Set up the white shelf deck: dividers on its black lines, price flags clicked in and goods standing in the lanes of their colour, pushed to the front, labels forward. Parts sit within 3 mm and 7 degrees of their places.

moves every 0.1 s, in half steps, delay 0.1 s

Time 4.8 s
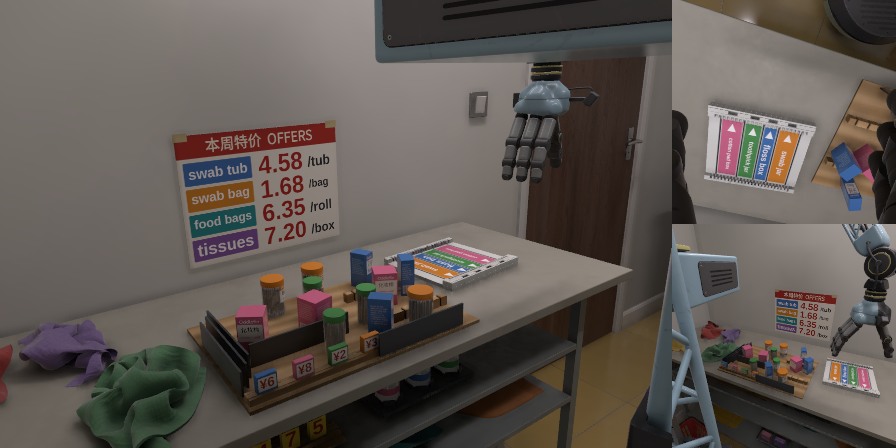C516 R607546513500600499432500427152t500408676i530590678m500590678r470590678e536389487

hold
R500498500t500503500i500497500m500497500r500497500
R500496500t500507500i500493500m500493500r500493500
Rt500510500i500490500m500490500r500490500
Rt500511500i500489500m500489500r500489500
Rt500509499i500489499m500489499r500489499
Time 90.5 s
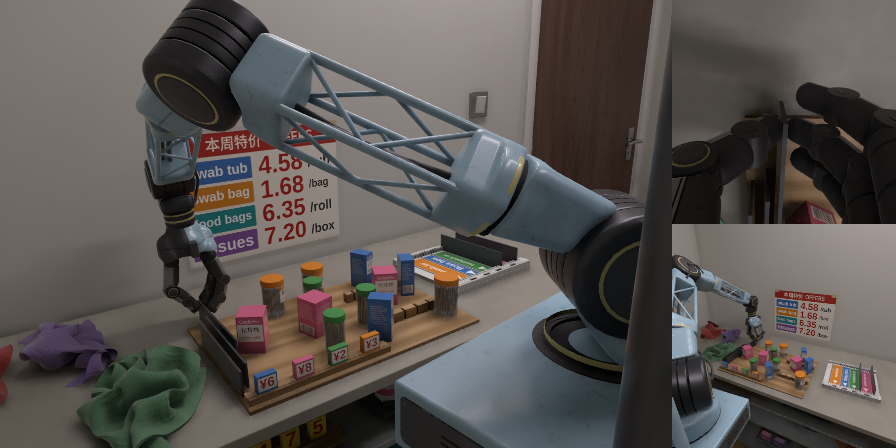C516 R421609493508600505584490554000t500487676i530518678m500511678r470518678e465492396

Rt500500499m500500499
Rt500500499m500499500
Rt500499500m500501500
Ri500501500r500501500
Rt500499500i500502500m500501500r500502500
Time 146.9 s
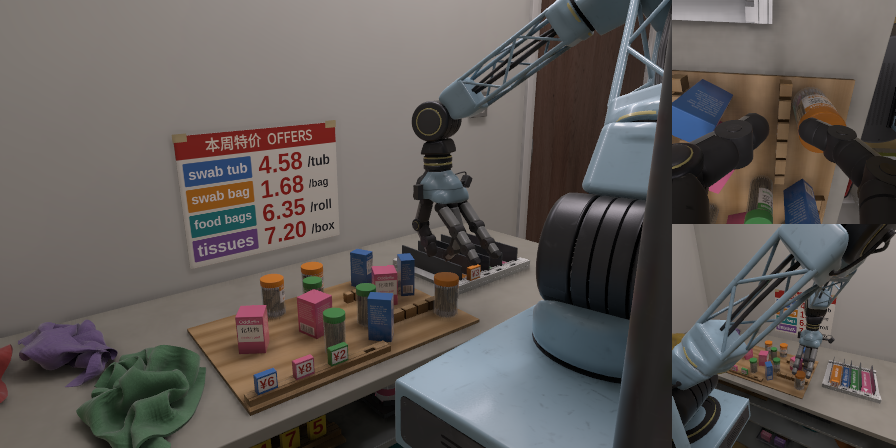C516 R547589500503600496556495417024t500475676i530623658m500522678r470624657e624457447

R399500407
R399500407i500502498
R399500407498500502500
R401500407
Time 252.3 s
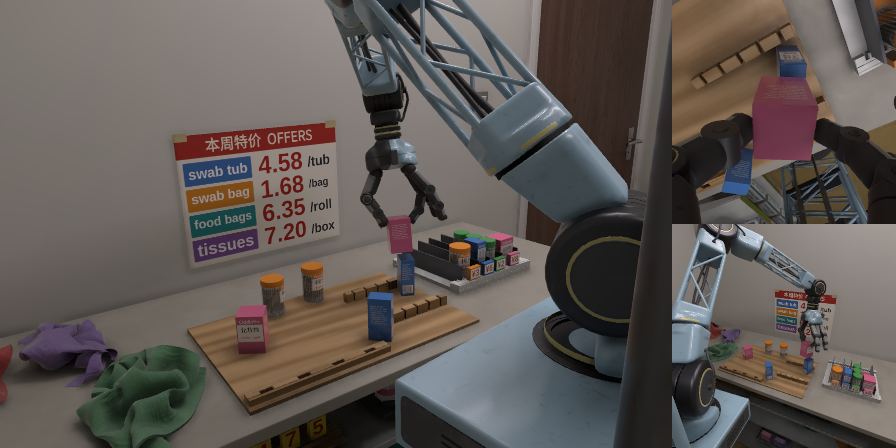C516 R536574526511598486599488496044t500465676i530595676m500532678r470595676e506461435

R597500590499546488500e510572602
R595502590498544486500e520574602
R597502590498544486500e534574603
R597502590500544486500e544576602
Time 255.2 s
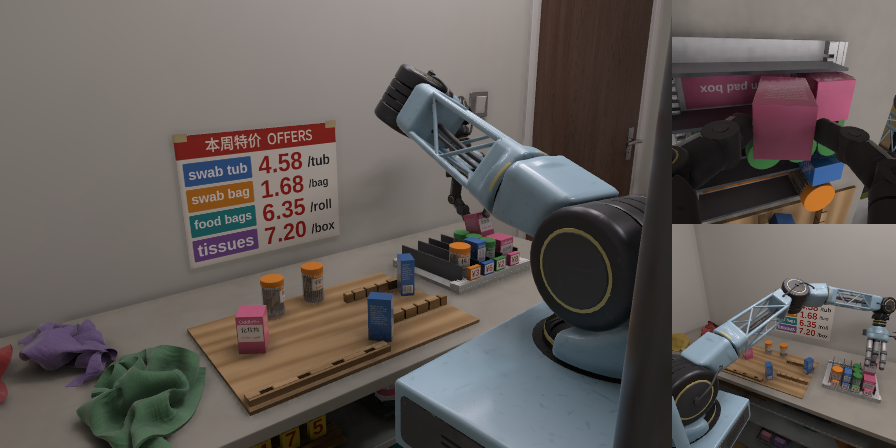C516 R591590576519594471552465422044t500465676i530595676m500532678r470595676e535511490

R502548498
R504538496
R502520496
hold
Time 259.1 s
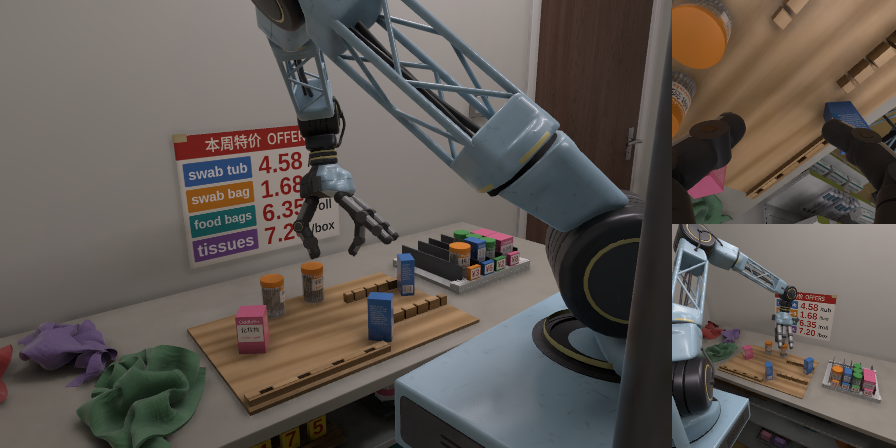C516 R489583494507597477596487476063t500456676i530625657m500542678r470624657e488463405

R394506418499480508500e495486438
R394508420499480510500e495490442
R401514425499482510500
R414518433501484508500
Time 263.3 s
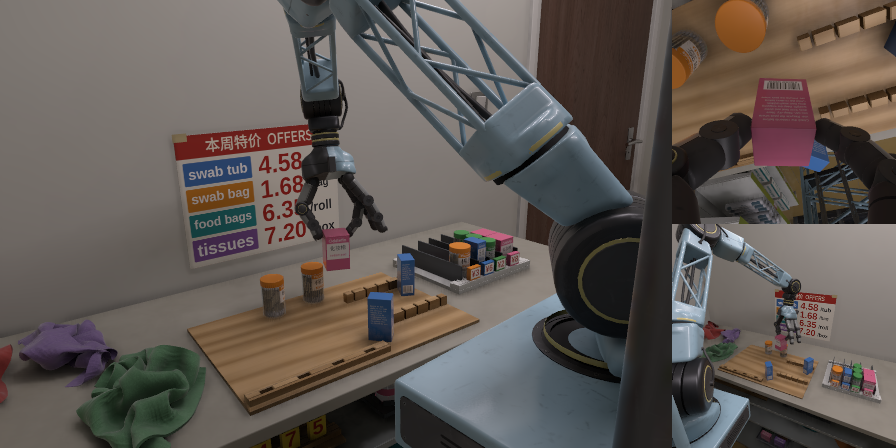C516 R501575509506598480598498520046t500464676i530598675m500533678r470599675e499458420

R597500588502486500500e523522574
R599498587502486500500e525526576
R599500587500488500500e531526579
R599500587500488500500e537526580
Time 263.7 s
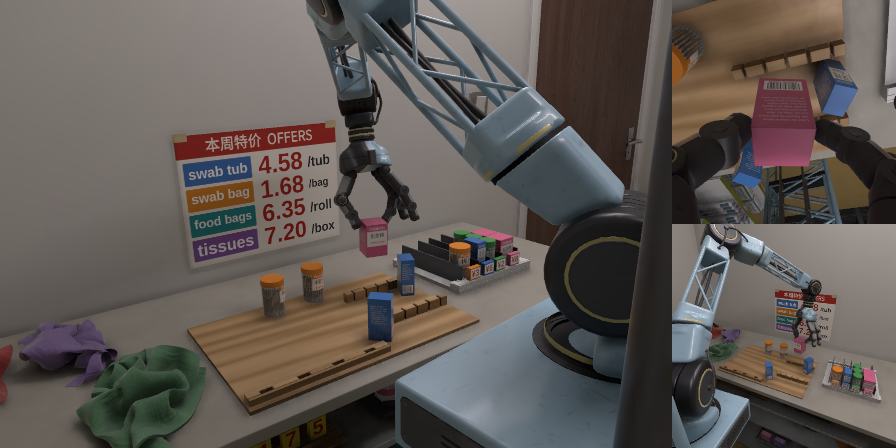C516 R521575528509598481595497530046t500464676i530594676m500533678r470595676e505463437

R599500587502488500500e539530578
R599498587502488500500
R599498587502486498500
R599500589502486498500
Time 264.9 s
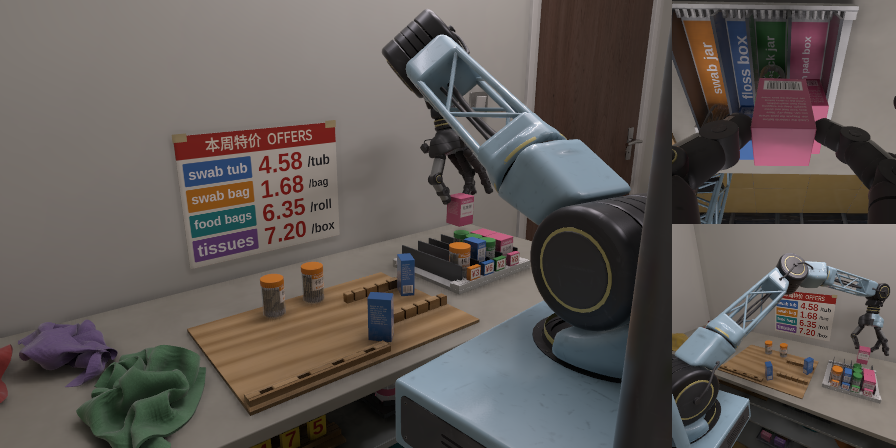C516 R582576582514598483584497555046t500464676i530595676m500533678r470595676e543492484

R516508516502498500500
hold
hold
hold
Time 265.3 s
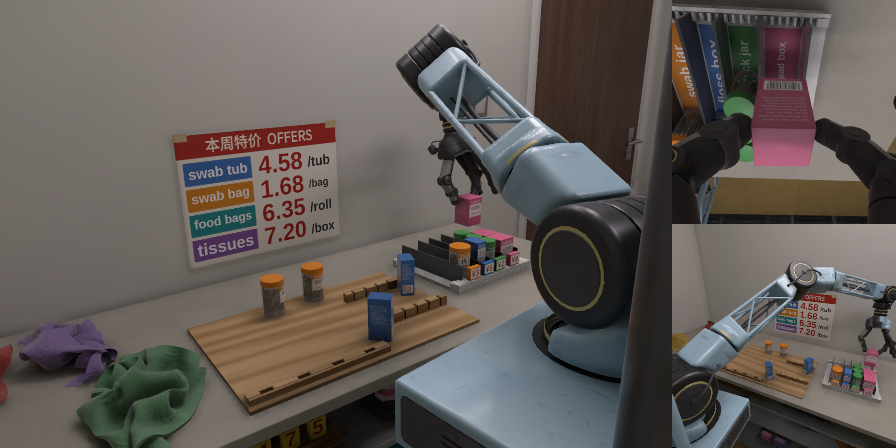C516 R585578585514598484583497556046t500464676i530595676m500533678r470595676e545494486

hold
R500520500498500498500
R500540500496500496500
R500550500496500496500
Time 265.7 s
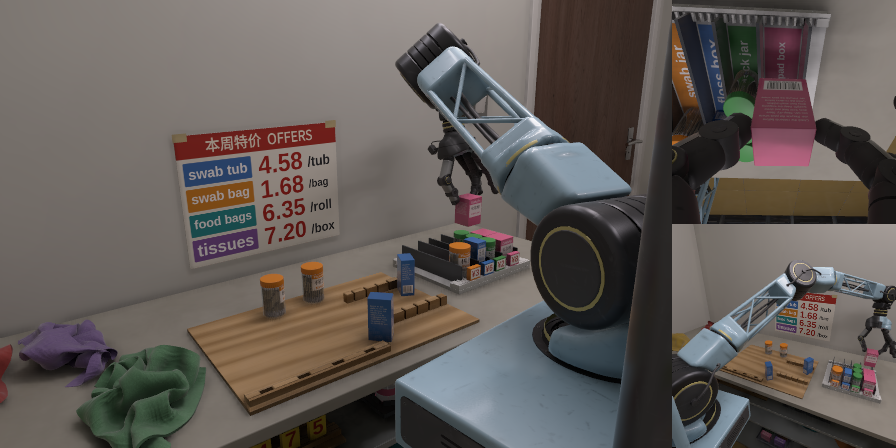C516 R585580585515597483583497556046t500464676i530595676m500533678r470595676e545496487

R502538500
R502522498
hold
hold
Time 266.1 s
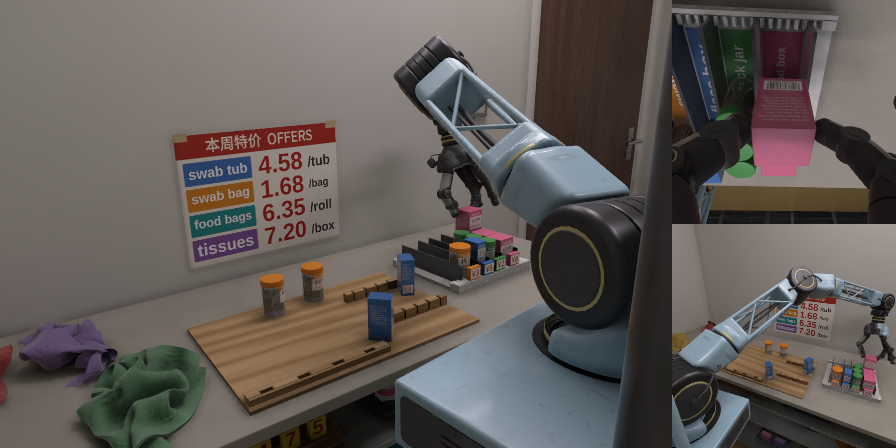C516 R585588585516597482583497556046t500464676i530595676m500533678r470595676e545499488

hold
hold
R500502500498502498500
R500504500
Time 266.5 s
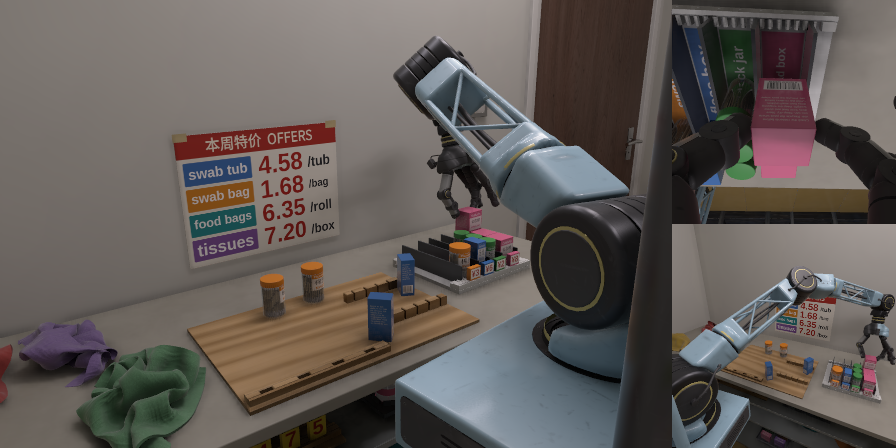C516 R585587585516597481583497555046t500464676i530595676m500533678r470595676e545499488

R500514500
R500522500
R500540500
R500552500e493526509
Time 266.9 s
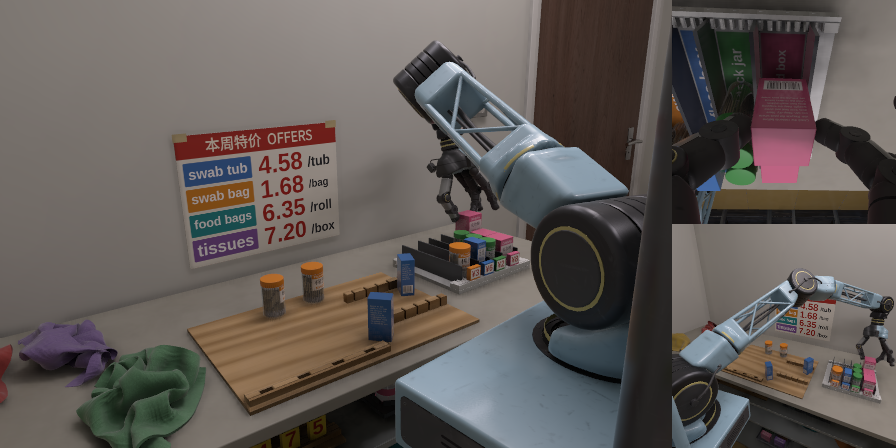C516 R585592585517597481583497555046t500464676i530595676m500533678r470595676e545502489

R504548496e491522507
R503536494
R503520494
hold
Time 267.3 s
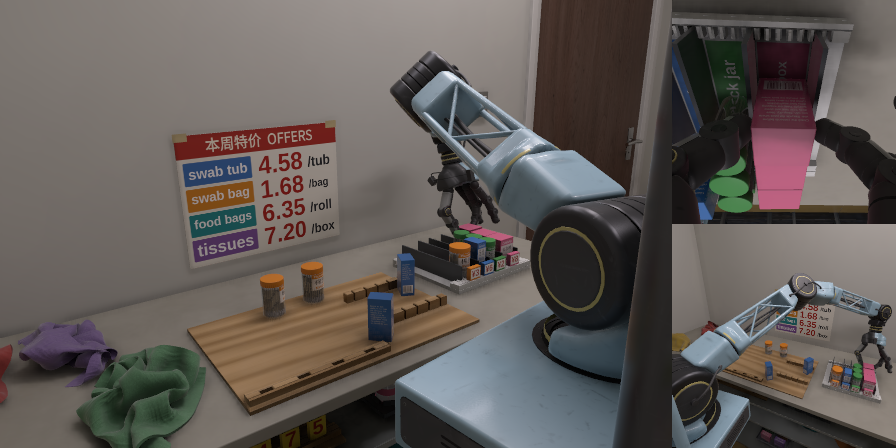C516 R586601584517597480583497555046t500464676i530595676m500533678r470595676e543505490

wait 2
Rt500504499m500493498
R500502500t500499500m500499500
Rm500501500
R500500500t500499500
Rt500499500m500501500
Rt500499500i500502499m500501500r500502499
Rt500495500i500504498m500505500r500504498
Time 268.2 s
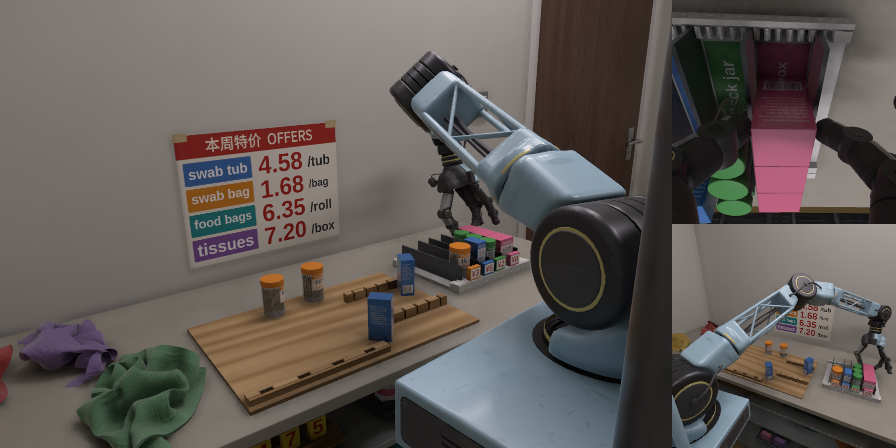C516 R586601584517597481583497555051t500462676i530595676m500536678r470595676e543505490

R500496500t500492500i500516492m500509500r500516492
R500472500t500493500i500520489m500507500r500520489
R494448497498494502500t500496500m500504500
R469432479497470508500t500499500i500514490r500515490
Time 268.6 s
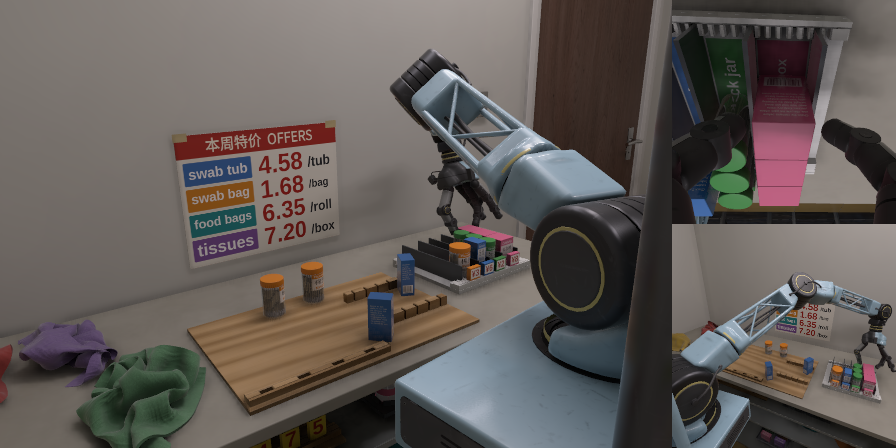C516 R586595584516597480582497556064t500455676i530613666m500543678r470613666e543502489

R443434462494442515500i500511492r500511492
R424448448490420517500r500508493
R417470445490412517500i500505496r500504496e465422444
R413488443490408519500r500502498e469428443
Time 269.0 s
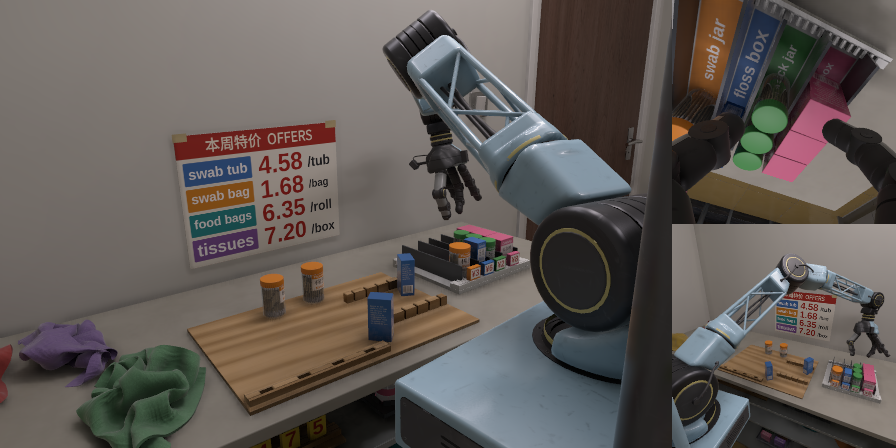C516 R571585574514598483542509590064t500455676i530624658m500543678r470621660e537485478

R411492442490406519500i500501499r500503497
R411496442490404519500r500503497
R411500442492404519500r500505496
R411500440492402517500i500502498
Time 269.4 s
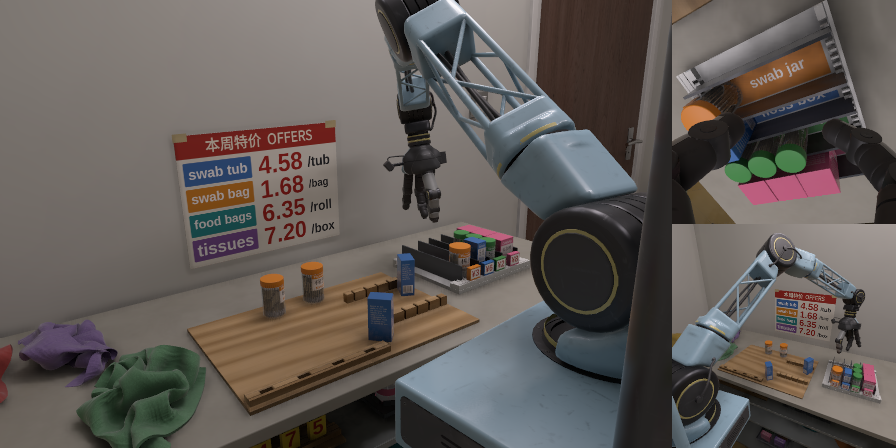C516 R552585562511598486471517594064t500455676i530623659m500543678r470620661e534470466

R411498440494402517500r500505496
R411500442494404517500r500504496e503454455
R411500442496404515500r500502498
R411502442496404515500
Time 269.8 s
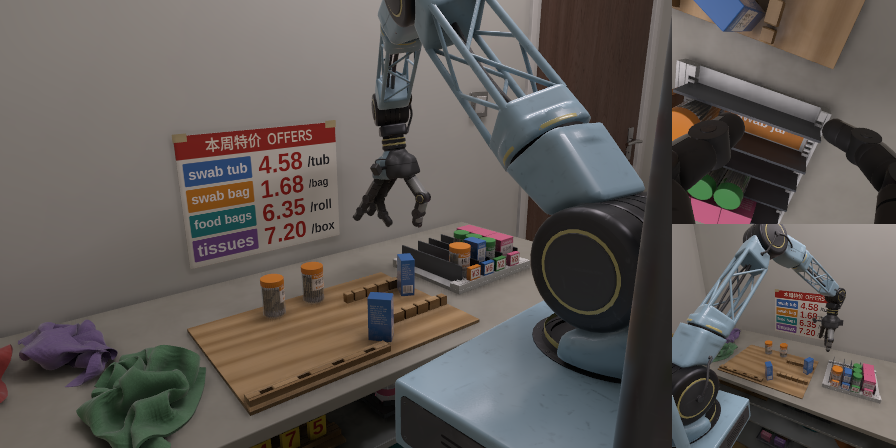C516 R533585549509599489414513550064t500455676i530623659m500543678r470624657e535460456

R411500442496404515500
R413500442498404514500
R409500442497402512500
R409500440499402512500
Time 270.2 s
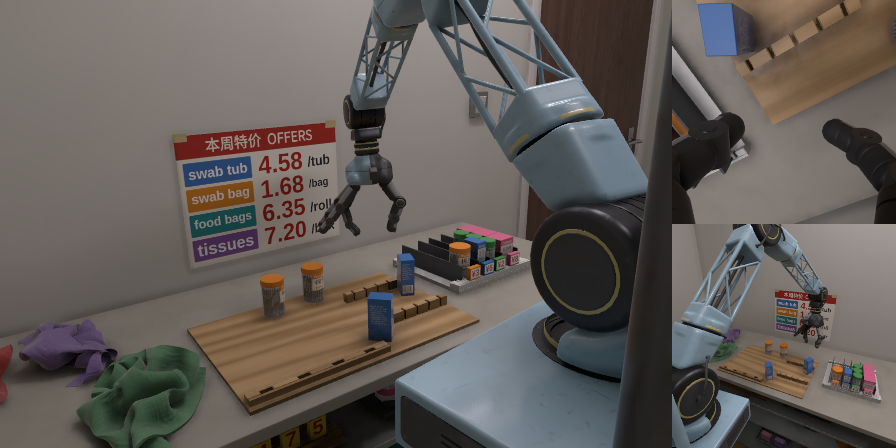C516 R514585537506600492402504480064t500455676i530623659m500543678r470625657e538453449

R411502442499402512500e503480475
R413502440499404510500
R411502442501404510500
R415506445501408510500
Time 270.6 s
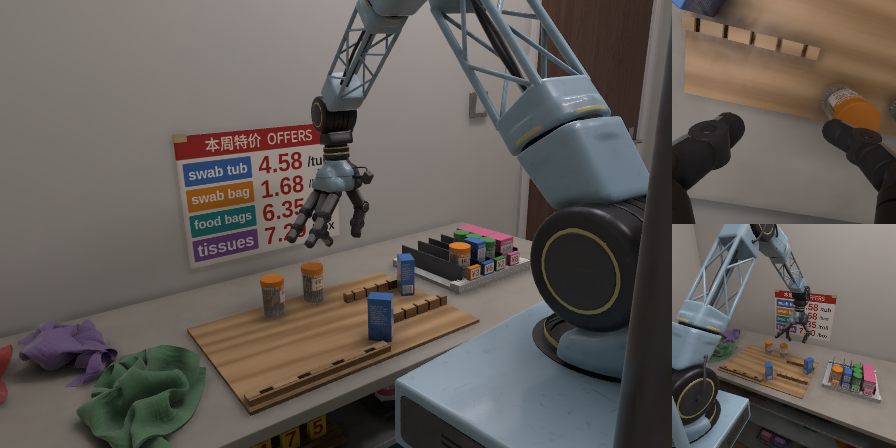C516 R494585524503600495440498420064t500455676i530623659m500543678r470625657e538449445

R424508450503416508500
R443512462503438506500
R463514476500460504500
R483510488498480502500
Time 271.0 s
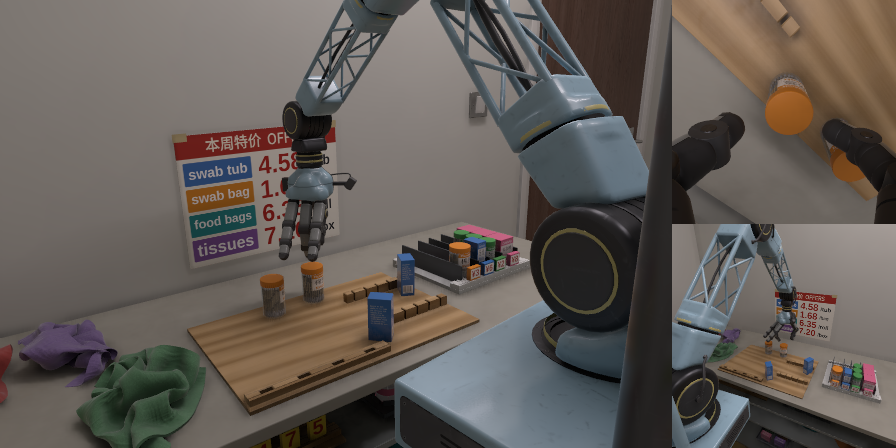C516 R482588516501600497484497401064t500455676i530623659m500543678r470625657e538449444

hold
hold
hold
R502516502
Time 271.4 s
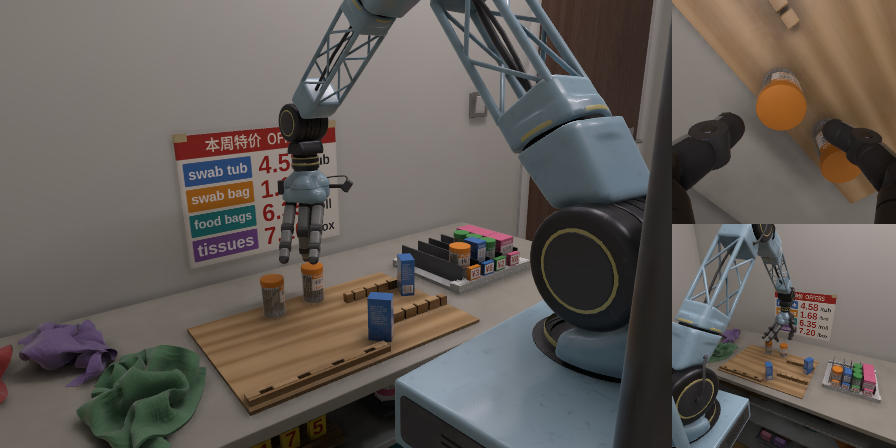C516 R481588515500600497487497401064t500455676i530623659m500543678r470625657e538449445

R500532502
R500546502
R500546502502500502500
R500538500
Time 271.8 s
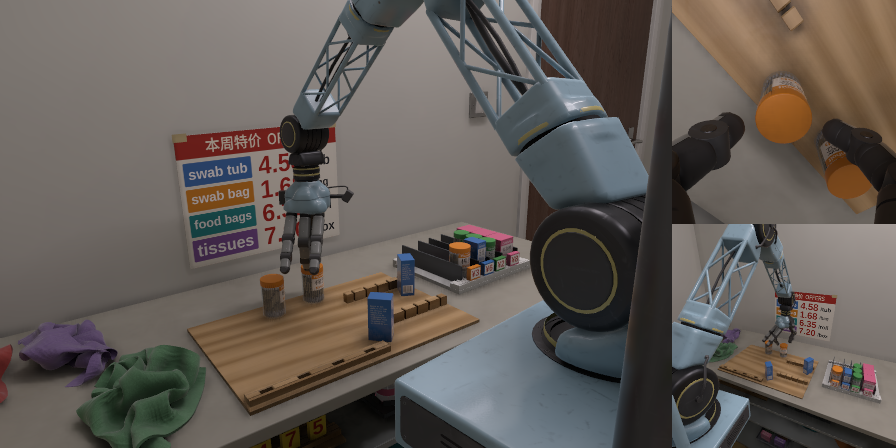C516 R481597516500600497487497401064t500455676i530623659m500543678r470625657e536453448

R500528500
R500514500500500500500
hold
hold
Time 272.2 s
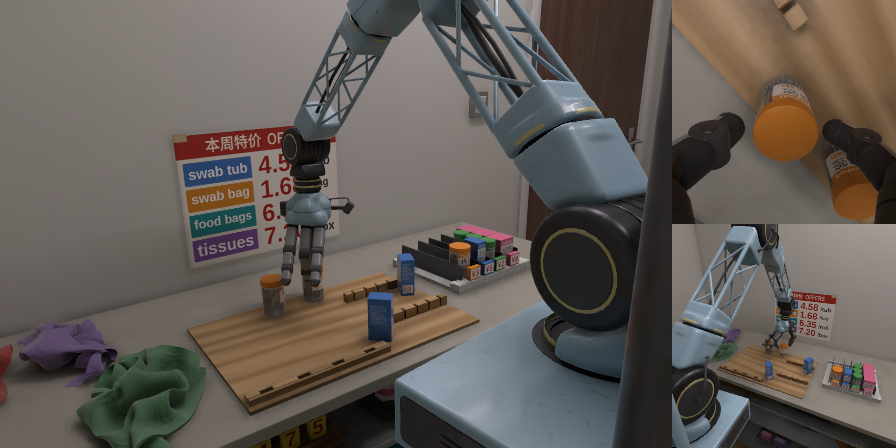C516 R481600516500600497487497401064t500455676i530623659m500543678r470625657e536454450

R498498498t500502500i500502498m500498500
R498498498t500505500m500495500
Rt500508500m500492500
Rt500502500m500499500
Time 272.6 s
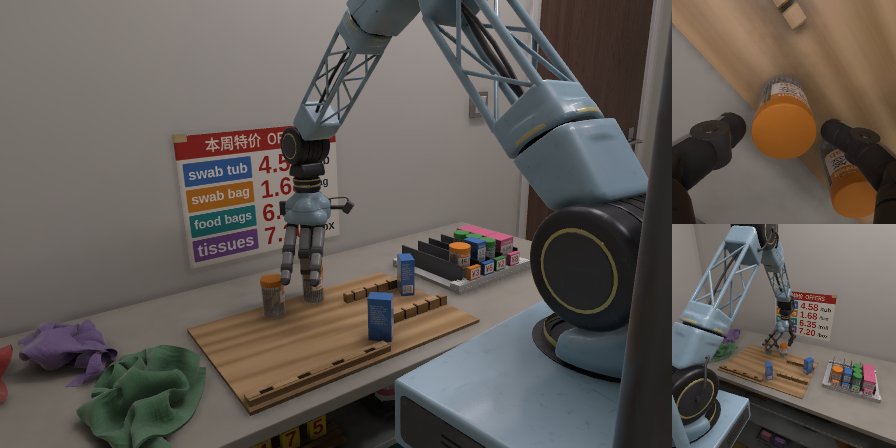C516 R481600515500600497487497401057t500458676i530622660m500539678r470625657e535454450

Rt500504500i500502498m500495499r500498502
Rt500501500i500503497m500499500r500499500
Rt500504500m500495500
Rt500505500r500501499
Rm500496500
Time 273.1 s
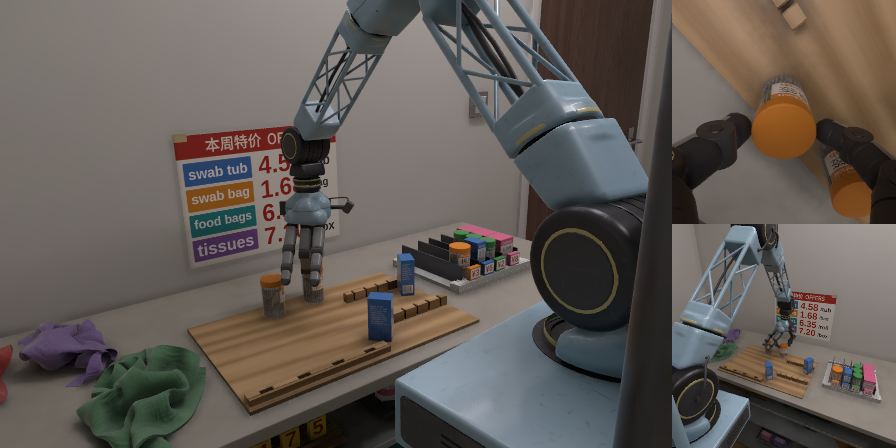C516 R481600515500600497487497401049t500462676i530621660m500535678r470624657e535454450

R500496500t500501500i500503497
R500476500t500504499i500501499m500492498r500495505
R506450501t500507498i500496503m500486496r500493506
R525420509500502500500t500508498i500493505r500493506e524466465
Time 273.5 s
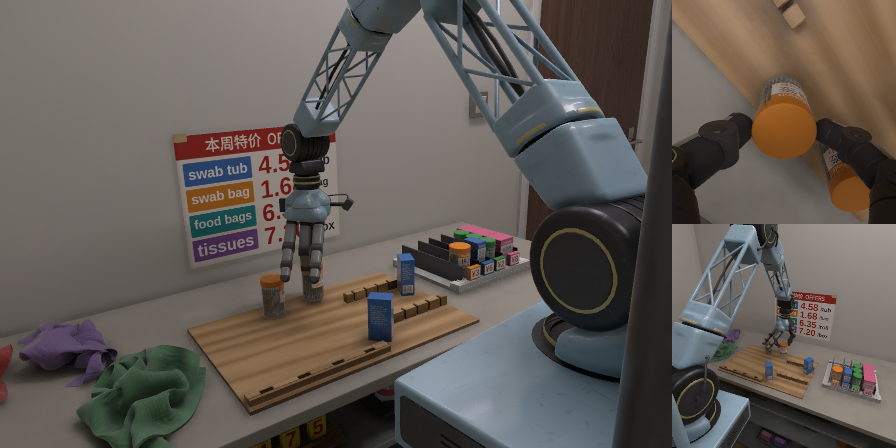C516 R481595516500600497487497401047t500463676i530619662m500534678r470622659e537452448

R546404519500506500500t500509498i500492506m500486497r500492506
R574410532500510500500i500495503r500492506
R597430541500512500500i500499501r500492506
R612454548498512500500i500501500m500487497r500492505
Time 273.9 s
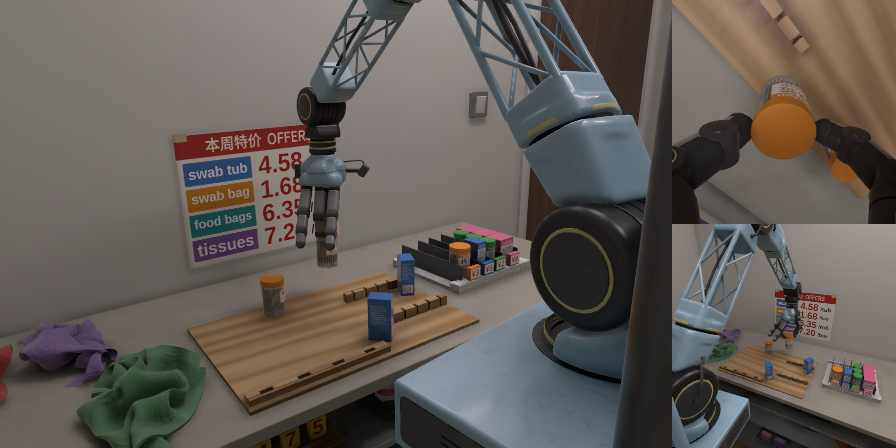C516 R496577522499600498481498402047t500463676i530606672m500533678r470613667e547444441

R616470549498512498500r500492505
R619482551500514498500i500501499r500492505
R621490551500514500500i500498501r500492505
R621494551500514500500i500496502r500493504
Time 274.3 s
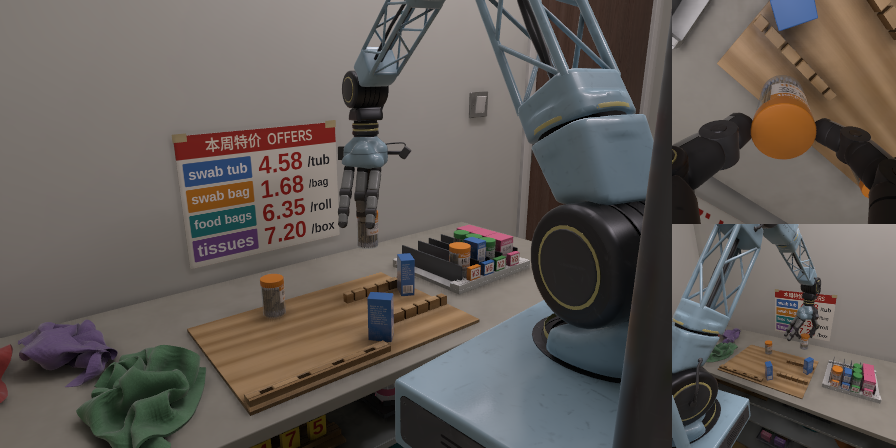C516 R520572532499600497472497404047t500463676i530607670m500533678r470604672e557443442

R621496551500514498500
R621498551500512498500i500496502e533510520
R619500551502512500500i500495502r500498501
R612502548502512500500
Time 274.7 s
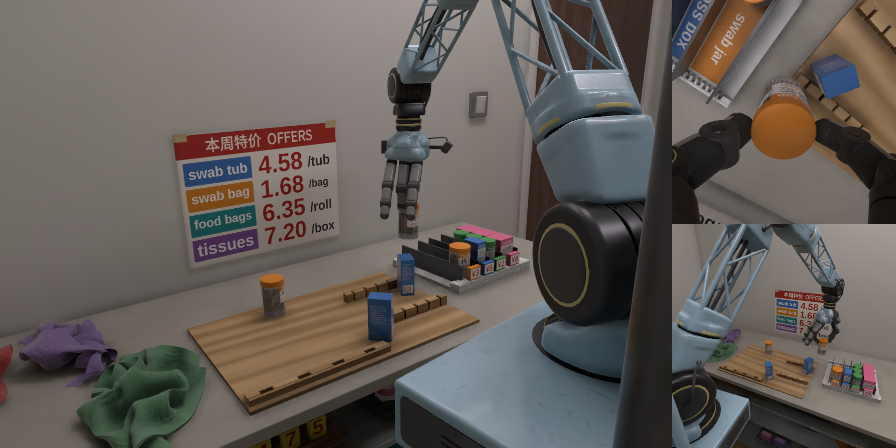C516 R546572543498600497463497407047t500463676i530602673m500533678r470599675e565445447

R599504541500512500500i500495502r500498501
R574508530500508498500i500495502
R547510521502506498500
R519508510
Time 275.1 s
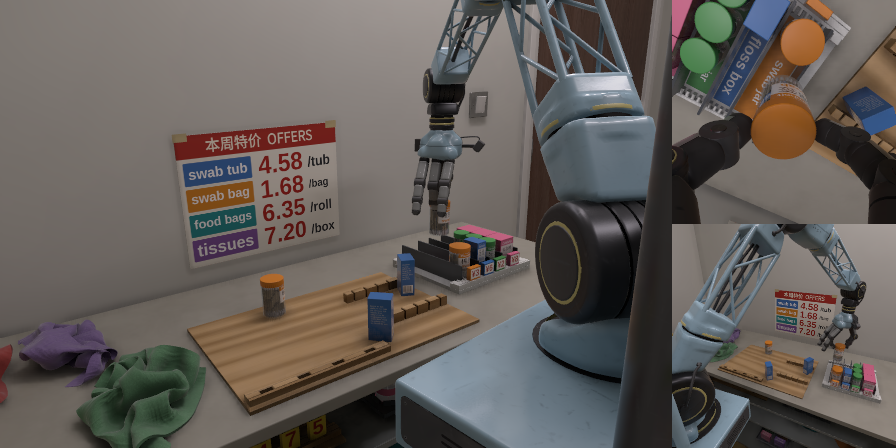C516 R562573550498600497457497410047t500463676i530596675m500533678r470598676e571448451

hold
R500500500
hold
R500502498
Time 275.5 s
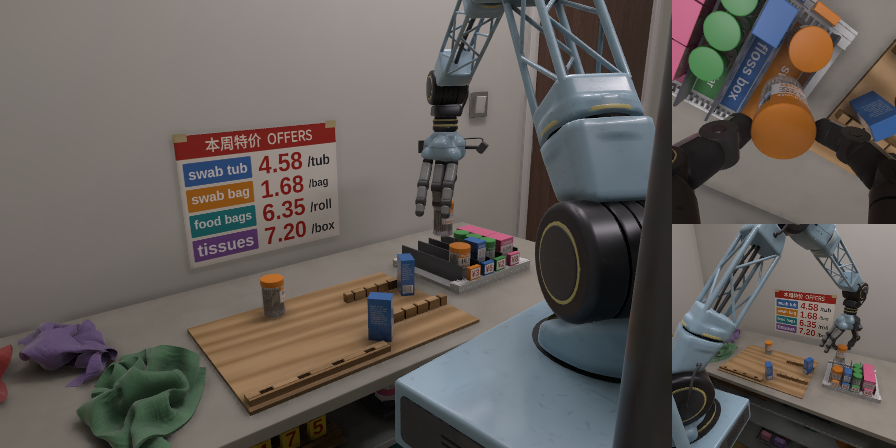C516 R563574551499600498456497410047t500463676i530595676m500533678r470597676e571448452

R500524496500502500500
R499546494
R502556496500502500500
R502548498
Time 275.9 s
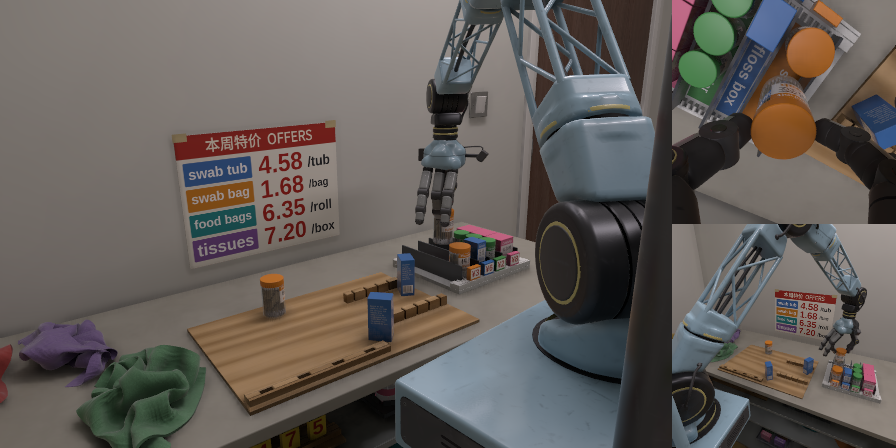C516 R563582550499600498455497411047t500463676i530595676m500533678r470597676e571450454

R500526498
R500508498
hold
hold
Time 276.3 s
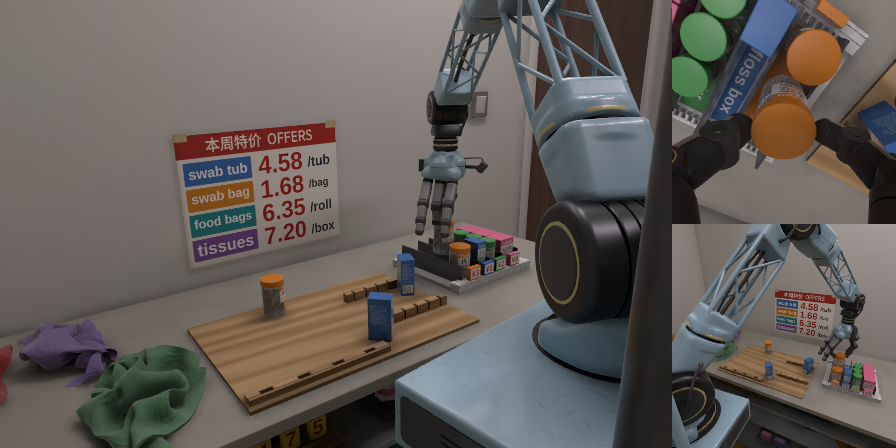C516 R563585549499600498455498411047t500463676i530595676m500533678r470597676e571451456

R500504502
R500508502
R500514502
R500522500
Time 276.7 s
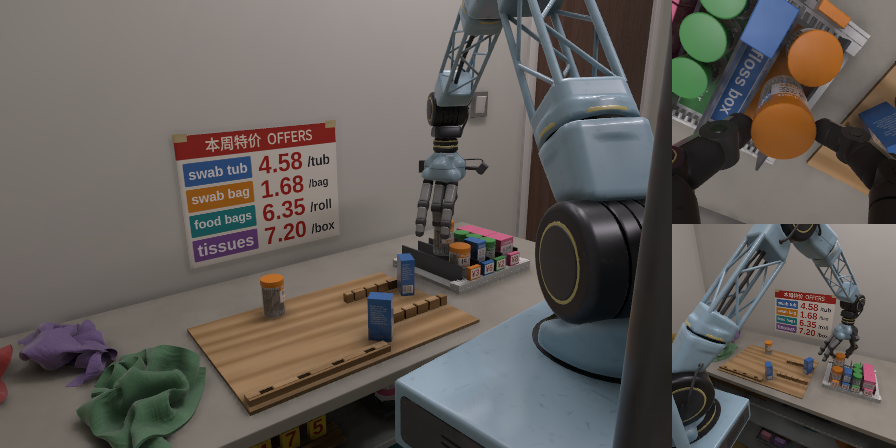C516 R563587550499600498455497411047t500463676i530595676m500533678r470597676e571452457

R500538498
R500550498
R502550498e492518521
R502538496
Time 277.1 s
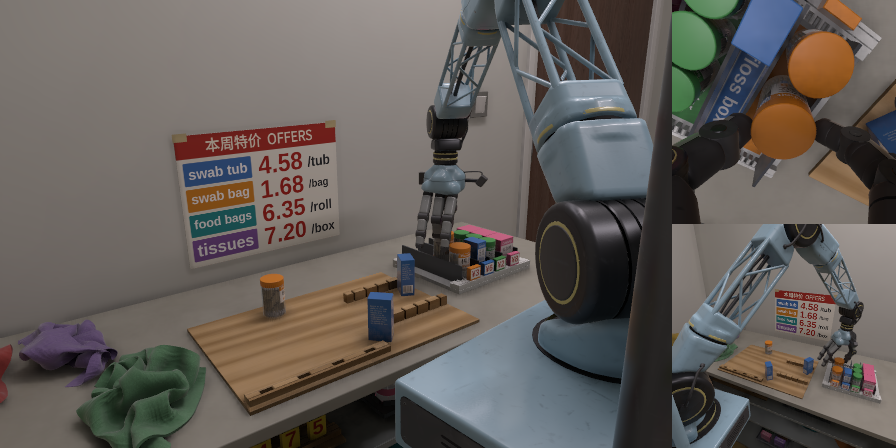C516 R564597550499600498455497411047t500463676i530595676m500533678r470597676e571455461

R502520496
hold
hold
hold
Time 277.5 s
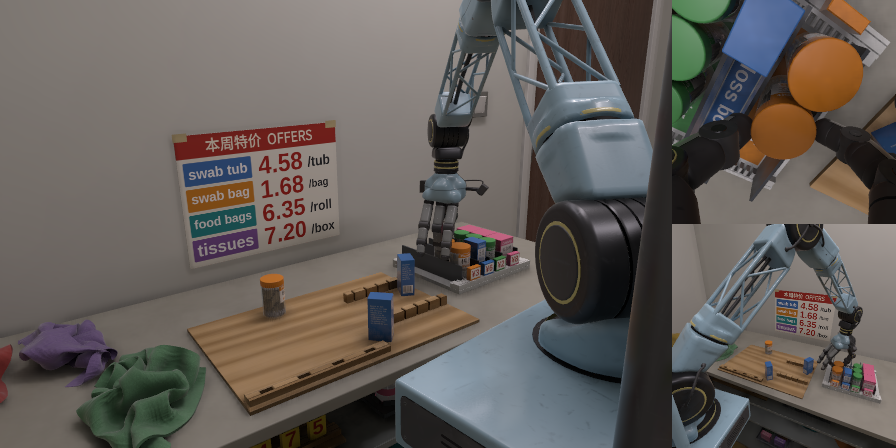C516 R564599549499600498455498411047t500463676i530595676m500533678r470597676e570456462

R498500500t500507499m500490498
Rt500502500m500497500
R500502500t500499500m500501500
R500502498
Rt500499500m500501500
Rt500499500
Rt500497500m500503500
R500496500t500492500i500510495m500508500r500509495
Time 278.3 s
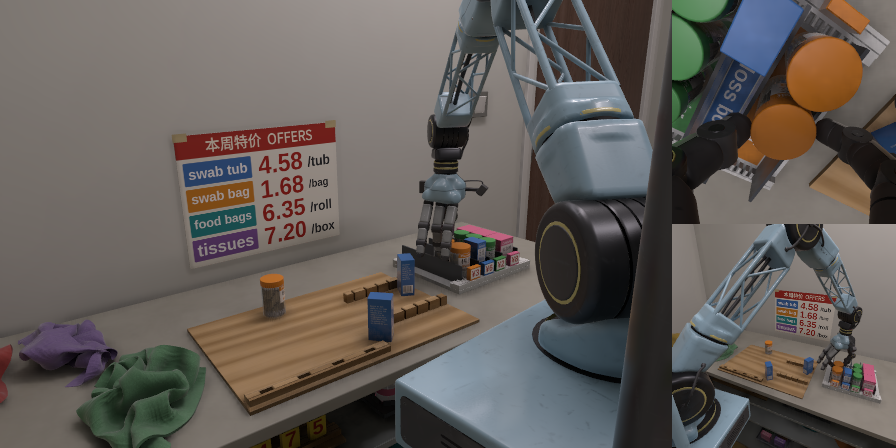C516 R564599549499600498455498411051t500461676i530595676m500536678r470597676e570456462

R498474500i500519489m500507500r500516490
R492448497t500495500i500520488r500520487
R462432480t500499500i500519487r500516489
R425432464i500513491r500513490
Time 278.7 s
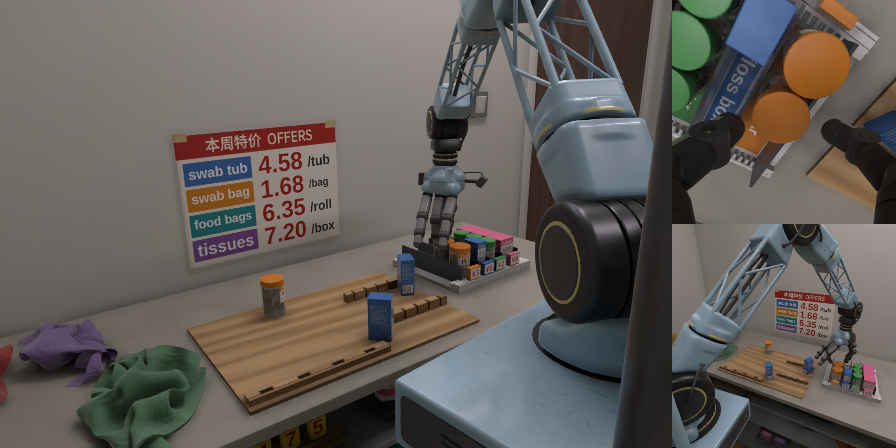C516 R561590548499600498455498411064t500455676i530615664m500542678r470616664e569452456

R394456450498498500500i500509493
R381482443498496500500r500505495
R377500442
R376502440500498500500i500501499e444488470
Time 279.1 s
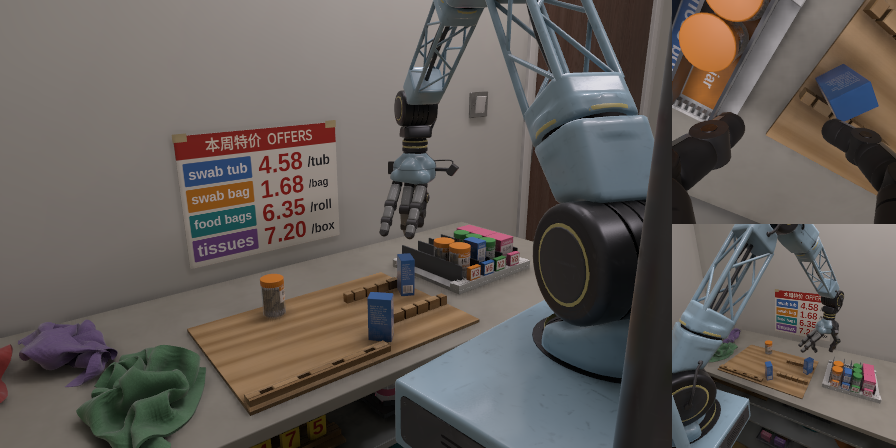C516 R537585536499600498457497410063t500455676i530624658m500542678r470623658e560446448

R374500440500498500500
R374500440498496500500r500501500
R377502442
R376502440
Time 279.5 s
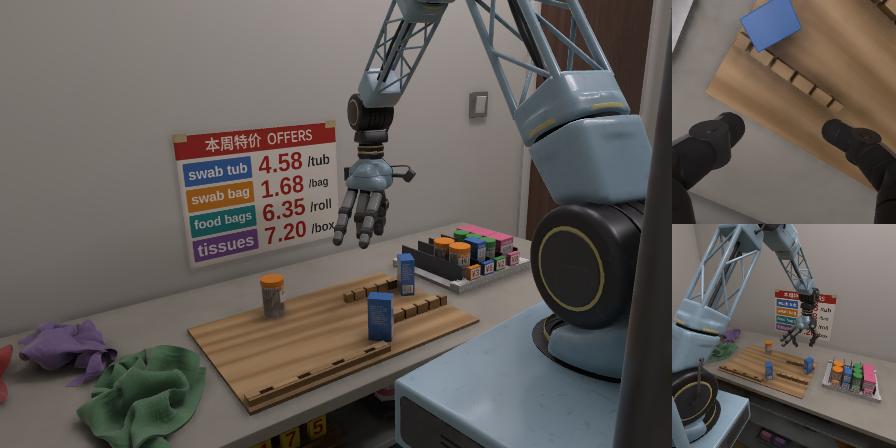C516 R510585523499600497458497409063t500455676i530624657m500542678r470625656e549444442

R374500440500498500500
R376500440500496500500
R377502442
R379502441498496502500e444510482
